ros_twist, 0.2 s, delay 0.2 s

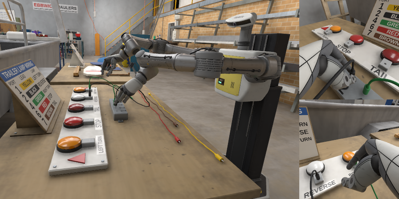R 814 -258 159, 40 29 -87, 69 -72 7, 12, tips 15 31 134, 17 71 135, 7 47 80, -11 44 71. L 783 43 71, 50 -29 -82, -51 -86 -1, 2, tips 16 -37 134, 17 -62 136, 7 -49 67, -11 -47 60. Base. Camera 909 984 370, -29 -91 -29, -96 28 5

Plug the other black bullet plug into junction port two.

right_twist: {linear: {x: 0.000, y: 0.000, z: 0.000}, angular: {x: 0.00, y: 0.00, z: 0.00}}
right_gripper: {position: 0.013}
right_thumb: {thumb_x: 0.000, thumb_y: 0.000, thumb_z: 0.000}
right_index: {index_x: 0.000, index_y: 0.000, index_z: 0.000}
right_middle: {middle_x: 0.000, middle_y: 0.000, middle_z: 0.000}
right_ring: {ring_x: 0.000, ring_y: 0.000, ring_z: 0.000}
left_twist: {linear: {x: 0.002, y: 0.002, z: -0.017}, angular: {x: 0.00, y: 0.00, z: 0.00}}
left_gripper: {position: 0.000}
left_thumb: {thumb_x: 0.000, thumb_y: 0.000, thumb_z: 0.000}
left_index: {index_x: 0.000, index_y: 0.000, index_z: 0.000}
left_middle: {middle_x: 0.000, middle_y: 0.000, middle_z: 0.000}
left_ring: {ring_x: 0.000, ring_y: 0.000, ring_z: 0.000}
cmd_vel: {linear: {x: 0.000, y: 0.000}, angular: {z: 0.00}}
